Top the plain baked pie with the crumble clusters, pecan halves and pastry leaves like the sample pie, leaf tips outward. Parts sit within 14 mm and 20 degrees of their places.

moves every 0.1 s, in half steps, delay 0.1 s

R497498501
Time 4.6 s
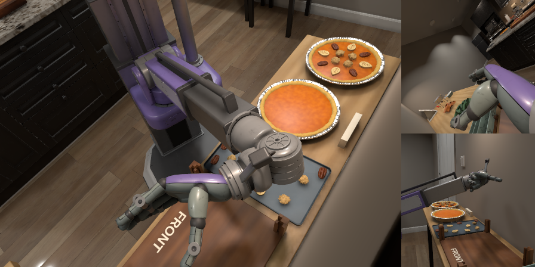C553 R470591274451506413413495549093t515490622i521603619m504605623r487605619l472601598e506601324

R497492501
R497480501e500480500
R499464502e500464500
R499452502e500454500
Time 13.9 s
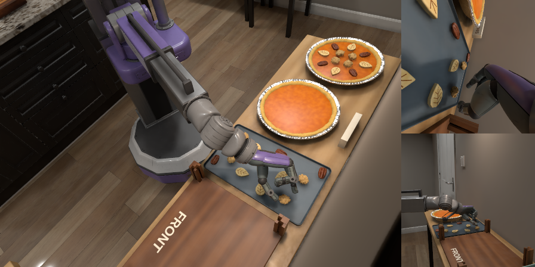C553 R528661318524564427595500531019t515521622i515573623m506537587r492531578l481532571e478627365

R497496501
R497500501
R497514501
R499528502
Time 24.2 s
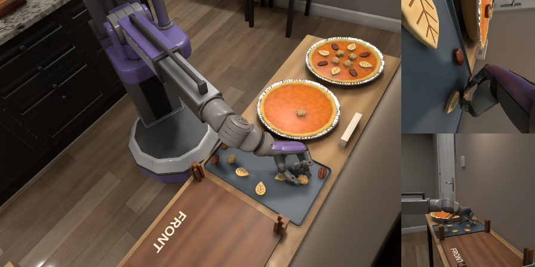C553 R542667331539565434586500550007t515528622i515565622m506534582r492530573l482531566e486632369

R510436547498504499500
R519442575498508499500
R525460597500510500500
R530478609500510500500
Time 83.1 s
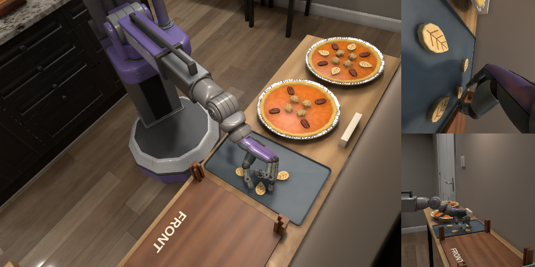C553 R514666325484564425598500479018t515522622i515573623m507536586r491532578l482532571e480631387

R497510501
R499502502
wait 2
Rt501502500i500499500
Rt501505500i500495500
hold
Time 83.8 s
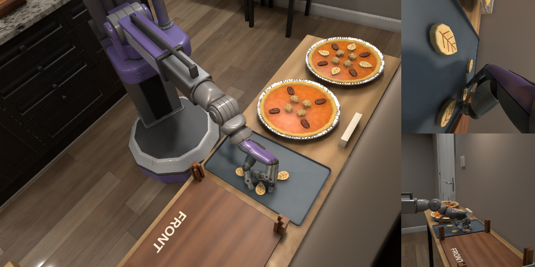C553 R514669325484564425598500479018t514522622i515573623m507536586r491532578l482532571e480634387

Rt501505500i500495500
Rt500505500i500494499
Ri500494499
Rt501502500i500498500
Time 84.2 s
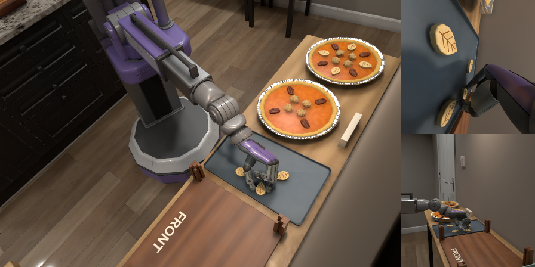C553 R514669325484564425598500479010t514527622i515567623m507536586r491532578l482532571e480634387

Rt501503499m500500499r500499498l501500499
Rm500499497r500499496l501500498
Rt501504499i500497500m500499496l501499497
Ri500496499r500499496
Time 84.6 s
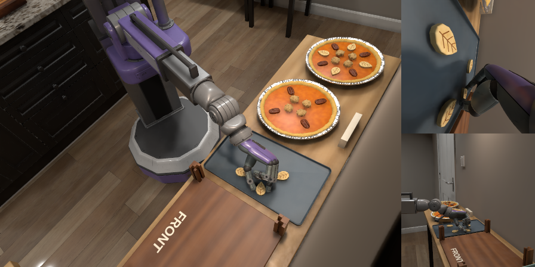C553 R515669325484564425598500479008t514528622i515567623m507536585r491531577l482532569e480634387

Rm500499498l501500498
hold
R497494501r500500498
R499480502
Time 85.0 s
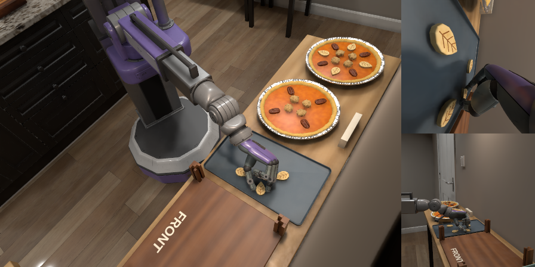C553 R515669325484564425598500479007t514528622i515565622m507535582r491530574l482531566e480634387

R499460509500496500500
R506446538500484500500
R516444569500470500500
R522460594500460500500
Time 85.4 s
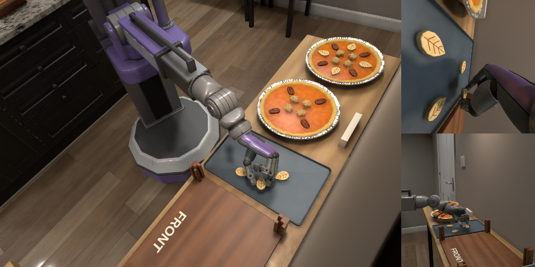C553 R515662329488564424599500484006t515528622i515565622m507535582r491530574l482532566e479628389

R525478604501454498500
R527490610501450498500
R529498611500450500500
R529500611502448501500
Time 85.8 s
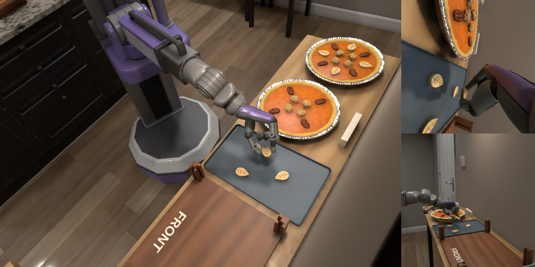C553 R521656350513564424599500516006t515528622i515565622m507534582r491530574l482532566e473623401

R529500611503448499500
R529500611503448499500
R528500608501450498500
R529498606501450498500
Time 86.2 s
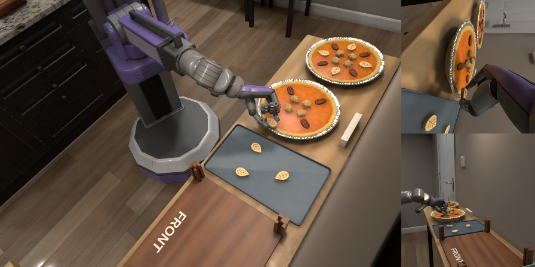C553 R528656375539564434586501551006t515529622i515565622m507534582r491530574l482532566e470623411

R527498601502452501500
R522500582502460501500
R516500557503472499500
R508500530503484499500
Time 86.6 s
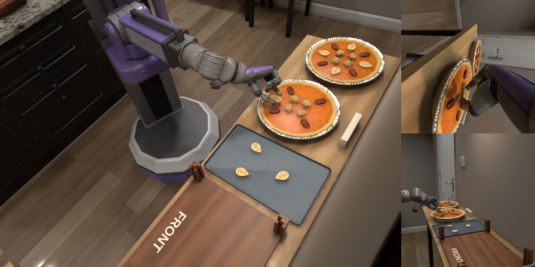C553 R534656396558564450565501576006t515529622i515565622m507534582r491530574l482532566e472623417

hold
hold
hold
hold
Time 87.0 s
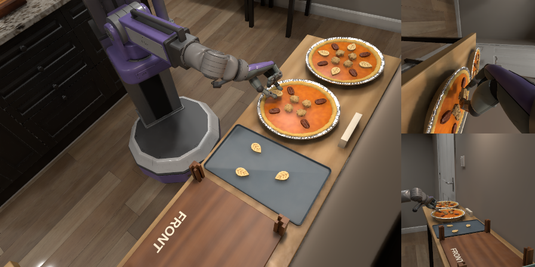C553 R535656400562565455559500581006t515529622i515565622m507534582r491530574l482532566e473623417

R498512499
R498524499
R497526501
R497518501
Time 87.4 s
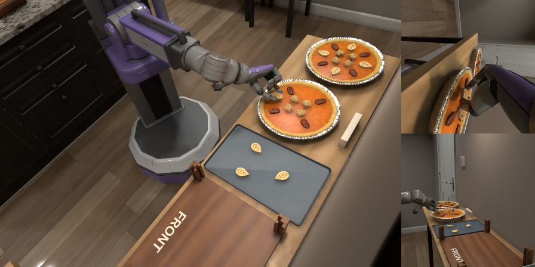C553 R536660400562565455559500581006t515529622i515565622m507534582r491530574l482532566e473626417

hold
hold
hold
Rt500502499i500499500
Rt501500500i500501500r500500501l500500501
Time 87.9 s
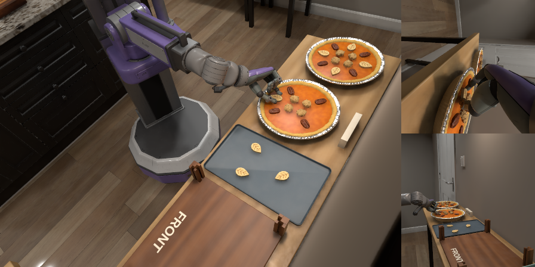C553 R535662400562565455559500581006t515529622i515565622m507534582r491530574l482532566e473628417

R498498499501500503500t500499500r500501500l499500500
Rr500500499l501500500
R497496501502500501500t500498500i500501500r500500499l501500500
R497494501502500501500t500498500i500502500
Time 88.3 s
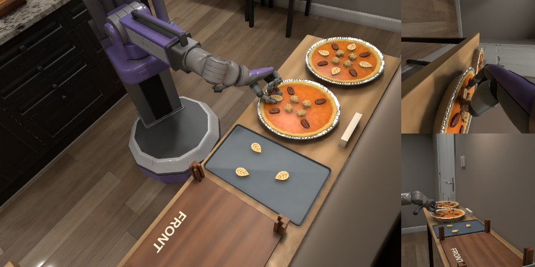C553 R535662400561565455559500581008t515528622i515566622m507534582r491531574l481531566e474627417

R498486499t500496500i500504500
R496476495500504500500t500496500i500504500m500500501r500500501l500500501
R484474472500514500500t500495500i500504500m500501503r500500502l500501502
R469478445500524500500t500497500i499503501r500500503
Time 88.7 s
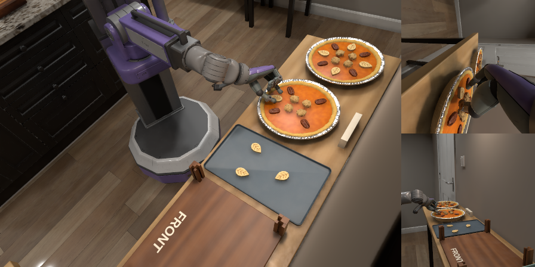C553 R535659400560566455560500580013t515524622i515569622m507534582r492531574l482531566e474625417

R454488423500534500500i499503501m500501503l500501502
R448494410500542500500i500502500r500501502l500501502
R446496405500544500500l500500503
R447498403500544500500m500501501
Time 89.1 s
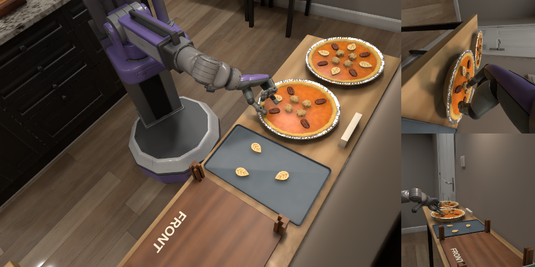C553 R527656384548567443577500564018t515521622i515573623m507536586r492531577l482532568e468623412

R450504411500542500500
R457512422500536500500
R469520445499526502500
R481526468497516501500
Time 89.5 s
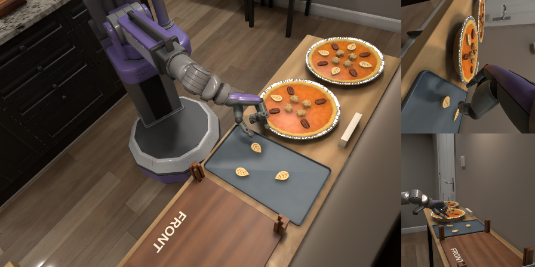C553 R517658364529567432592499539019t515521622i515574623m507536587r492532578l482532570e463624405

R491518488
hold
hold
hold
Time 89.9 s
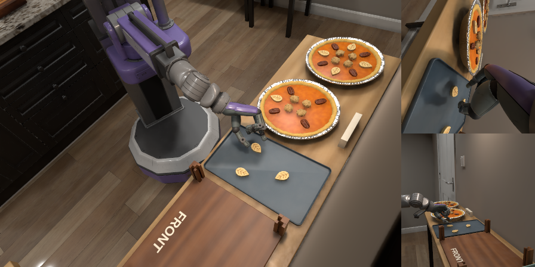C553 R514661360524567430595500532019t515521622i515574623m507536587r492532578l482532570e463627404

hold
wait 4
R500518500500504500500
R500534500
R499532502500502500500
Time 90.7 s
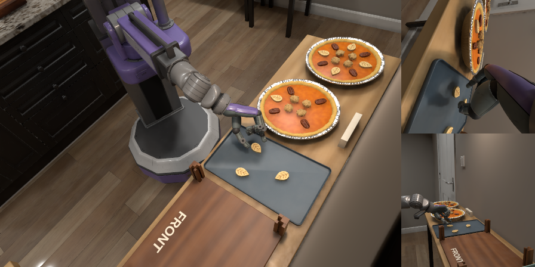C553 R514664360523567429595500531019t515521622i515574623m507536587r492532578l482532570e463628405

R499522502
R499512502
hold
hold
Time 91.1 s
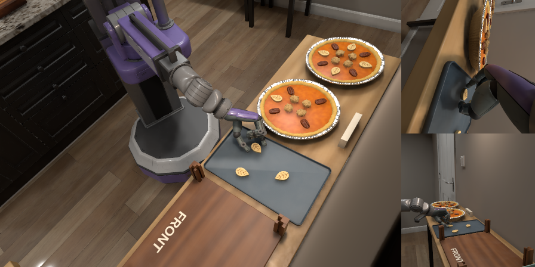C553 R515669360522567429595500530019t514521622i515574623m507536587r492532578l482532570e463633405

Rt501502500i500493499
Rt501505500i500489499
Ri500492499
Rt501505500i500497500
Rt501500500i500502500
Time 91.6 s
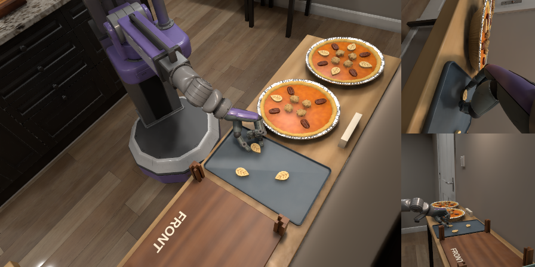C553 R514669360522567429595500530012t514524622i515565623m507536587r492532578l482532570e463633405

Rt501502499i500498500m500499498r500499498l501500499
Rt501502499i500498500m500499497r500499497l501500498
Rt501504499i500496499m500498496r500499496l501500497
Rr500499496
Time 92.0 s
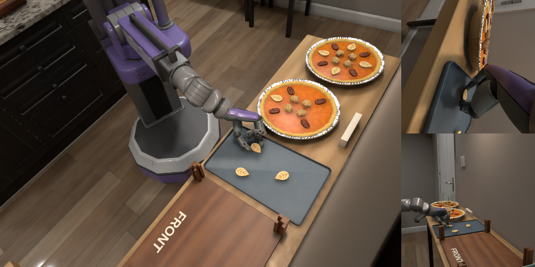C553 R515669360522567429595500530010t514525622i515565623m507536585r492531576l482532569e463633405

Rm500499498l501500498
Ri500498500
R497496501m500500499
R500482500
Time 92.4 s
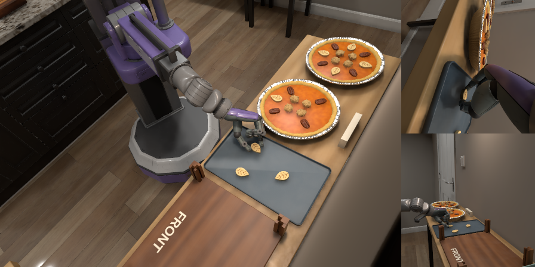C553 R514669360522567429595500530009t514526621i515565623m507534582r492530574l482532566e463633405

R505462503
R530448512501492498500
R559444525501484498500
R583458532500478500500
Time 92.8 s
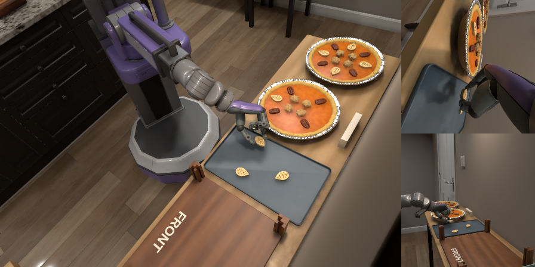C553 R519660362525567430594500534008t515526621i515565623m507535582r492530574l482532566e465627405

R600476539500474500500
R605492542500474500500
R603498541500474500500
R603500541501472498500
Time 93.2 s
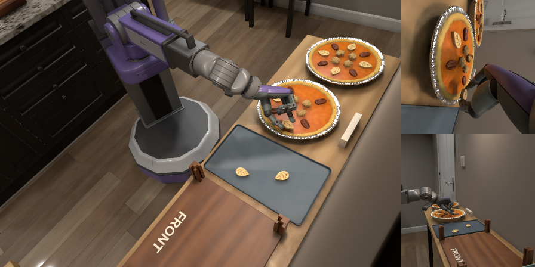C553 R541656371537567436586501550008t515526621i515564623m507535582r492530574l482532566e481622405

R598498538501474498500
R579498531501478498500
R556498523501484498500
R528498511499490497500
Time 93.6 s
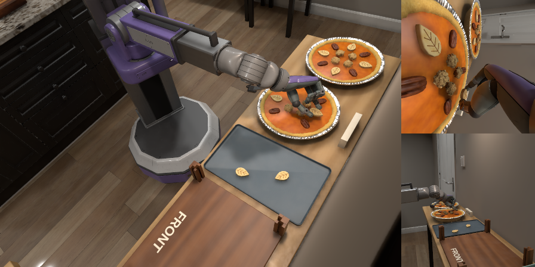C553 R560656379547567443577500564008t515526621i515564623m507535582r492530574l482532566e497622405

R509498505t500503500i501497500r500500499
hold
hold
hold
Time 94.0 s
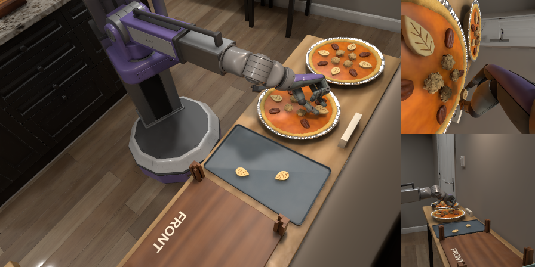C553 R563656380550567444575500567008t515526622i516564623m507535582r492530573l482532566e501622404

hold
R496498500
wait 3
R497510498
R497524498
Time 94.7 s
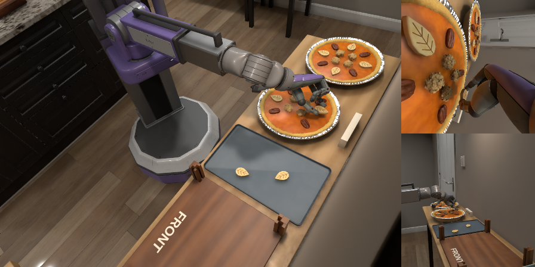C553 R563656380550567444575500567008t515527622i516564623m507535582r492530573l482532566e500622404

R497524501
R497516501
R497508501
hold
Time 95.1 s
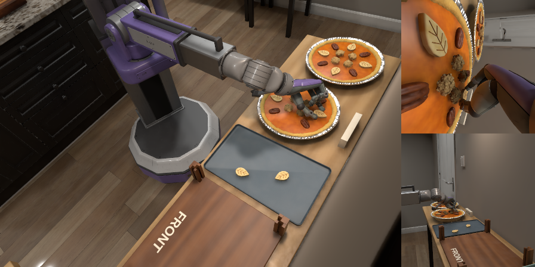C553 R563661380550567444575500567008t515527622i516564623m507535582r492530573l482532566e500626404

hold
R497496501502500501500i500498500
Rt500501500i500499500
R498496499502500501500t500499500i500501500r500500499
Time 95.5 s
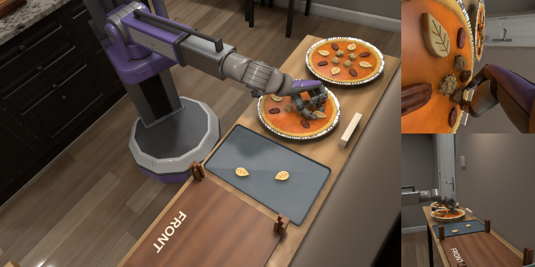C553 R563662380549567445575500567008t515527622i516564623m507535582r492530573l482532566e500627404

R498496499502500501500r500500499
R497496501502500501500t500499500i500501500r500500501
R497494501502500501500t500499500i500501500r500500501
R497484498502502501500t500497500i500503500r499500500
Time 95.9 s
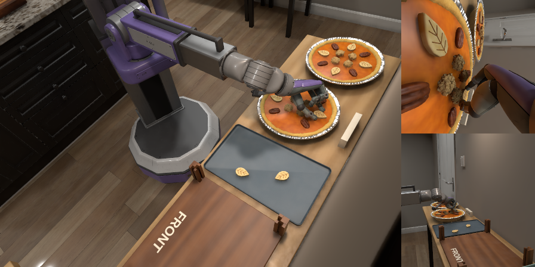C553 R563661380549568446575500567010t514525622i516565623m507535582r492530573l482532566e501626404

R494474494502506501500t500494500i499508500m500500502r500500501l500500501
R486474485500522500500i499508500m500501503r500501502l500500502
R477478471500538500500t500497500m500501504r500501503l500500504
R472488461502548501500t501500500l500501502
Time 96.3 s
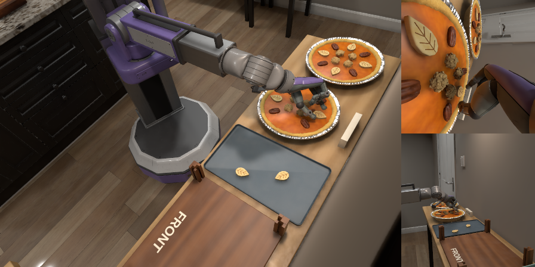C553 R562658378544569443579500561018t514521622i515571623m507535583r492531575l482532567e501622405

R467494453502556501500t501501500m499501502l500501502
R466496451500560500500l500501502
R466496451500562500500r500500501
R466496451500560500500
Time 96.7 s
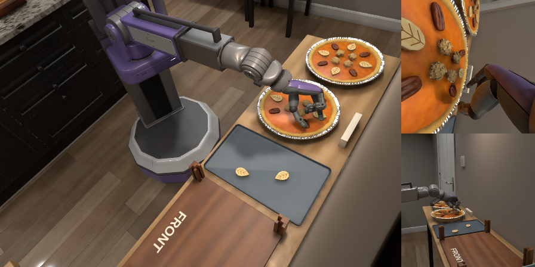C553 R555656368518571432597500526019t515520622i515574623m506536586r492531577l482532570e500621409

R465496448500560500500
R465496448500562500500
R466498446502562501500
R466498446502562501500
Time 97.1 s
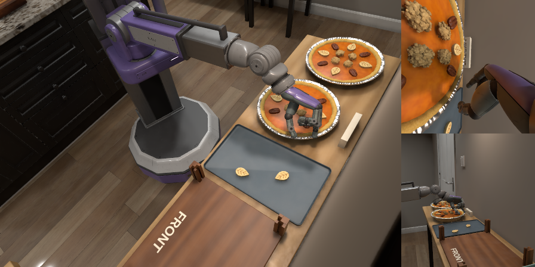C553 R547656356487572431598500482019t515521622i515574623m506536586r492531578l482533571e506620409

R463498444500562500500
R463498444500560500500
R464498442500560500500
R466504446500556500500
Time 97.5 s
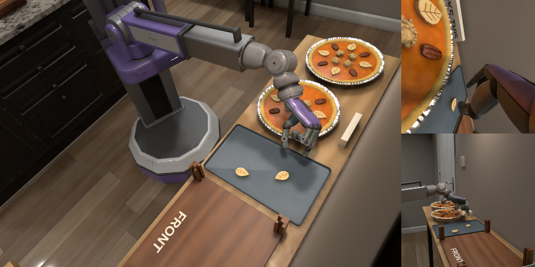C553 R539656345460573445581500441019t515521622i515574623m506536586r492531579l482533571e516620402

R470512453500552500500
R476520465500540500500
R483524477500526500500
R490516490
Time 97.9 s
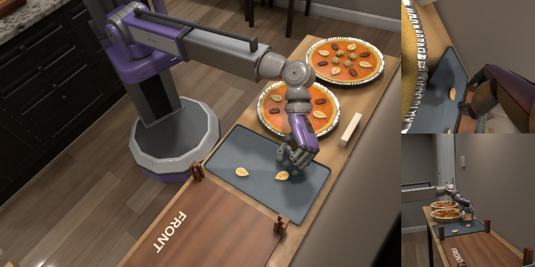C553 R533659335443574463554500416019t515521622i515574623m506536586r492531579l482533571e525622392

R495504497
hold
hold
R497516501500504500500
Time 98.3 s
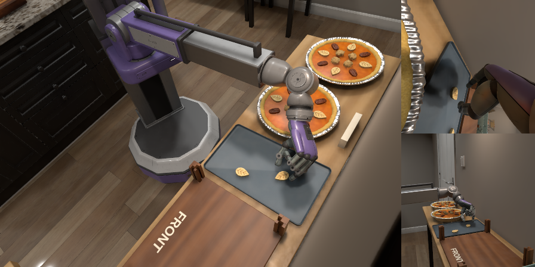C553 R532661334441573466550500413019t515521622i515574623m506536586r492531579l482533571e526624390

R496532500500508500500
R496532500
R497522501
hold
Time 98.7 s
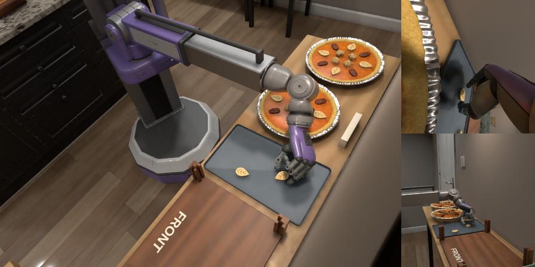C553 R531667334440573468547500412019t515521622i515574623m506536586r492531579l482533571e527628389

R499502502
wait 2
Rt501502500i500499500
Rt501505500i500496500
hold
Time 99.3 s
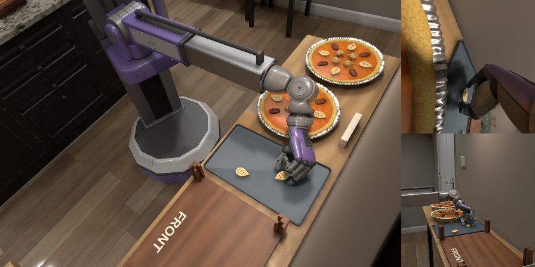C553 R532668334440573468547500412019t514521622i515573623m506536586r492531579l482533571e527630389

Rt502505500
Rt502505500i500497500
Rt501504500i500497500
Rt501505500i500496500
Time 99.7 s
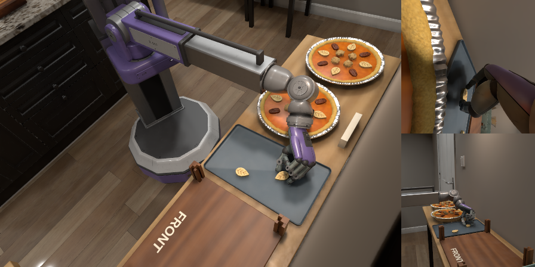C553 R532668334440573468547500412012t514526622i515569623m506536586r492531579l482533571e527630389

Rt501505500i500496500
Rt501501500i500499500
Rt502503499i500497500m500499498r500499498l501500499
Rm501499497r500499496l501499497
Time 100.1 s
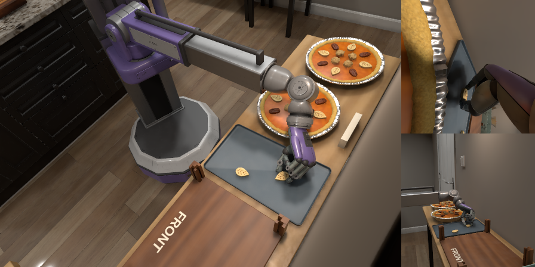C553 R532668334440573468547500412009t514528622i515567623m506536586r492531578l482533571e527630389

Rt502505499i501495500m501499496
Rr500499496l501499498
Rm500499498l501500499
Ri500497500l501500499
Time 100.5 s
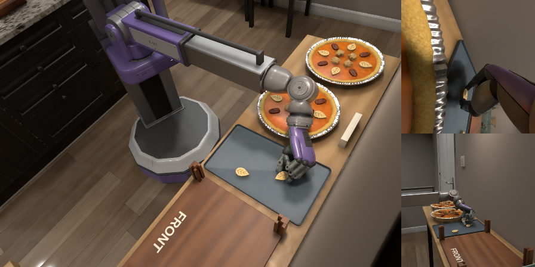C553 R532668334440573468547500412007t514528622i516566623m507535583r492530575l482531567e527630389

R496496500
R497484501
R499468506500498500500
R503450527500488500500
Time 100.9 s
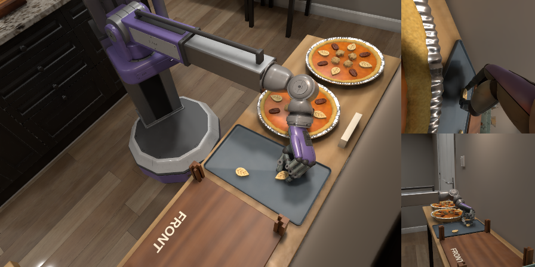C553 R532666334440573468547500412006t515529622i516566623m507534582r492530574l483531566e527629389

R507442552500478500500
R512454579500468500500
R517472595500460500500
R517486602500456500500
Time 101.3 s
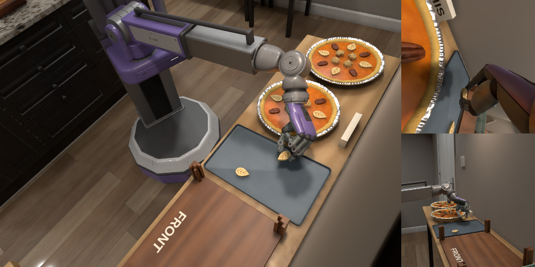C553 R534657346447573457563500422006t515529622i515566623m507534582r492530574l483531566e522620400

R517494602500456500500
R517498600501456498500
R516498592501460498500t499504499m500500499r500500498
R514498572500468500500
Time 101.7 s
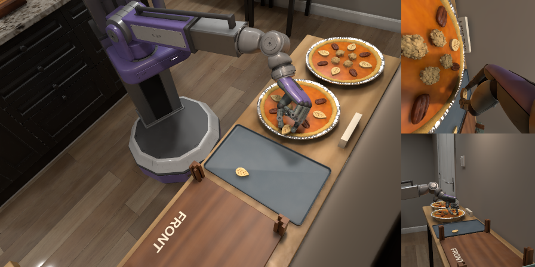C553 R539656367463573442584500446006t515529622i515566623m507534582r492530574l483531566e512619421

R509498549500478500500
R502500524503488499500
R498500508
hold
